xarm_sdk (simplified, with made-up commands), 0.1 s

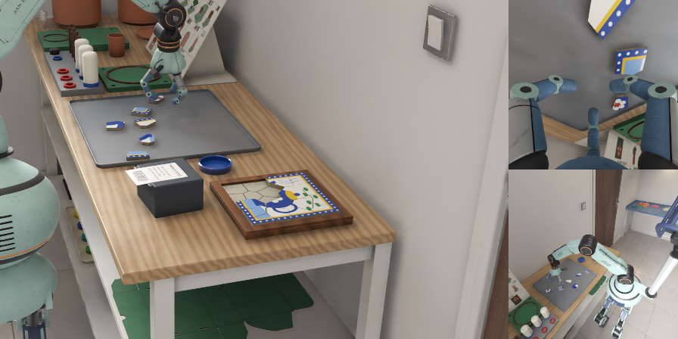R 228 -517 51, 15 -2 -99, 92 37 13, 52, tips 0 -34 136, 29 17 136, -30 17 135. Base. Camera -1803 6 813, 85 -33 -42, -34 -94 4
arm.set_servo_cartesian([227.7, -517.4, 51.5, 172.4, 4.5, 111.3])
arm.set_gripper_position(314)
arm.move_thumb(0.0, -34.2, 135.9)
arm.move_index(29.5, 17.1, 135.5)
arm.move_middle(-29.8, 17.4, 135.3)
base.move(0.0, 0.0, 0.0)

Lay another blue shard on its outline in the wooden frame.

arm.set_servo_cartesian([289.8, -515.5, 46.7, 172.7, 7.9, 113.8])
arm.set_gripper_position(315)
arm.move_thumb(0.0, -34.0, 135.9)
arm.move_index(29.2, 17.1, 135.3)
arm.move_middle(-29.6, 17.9, 135.7)
base.move(-0.2, 0.0, 0.0)
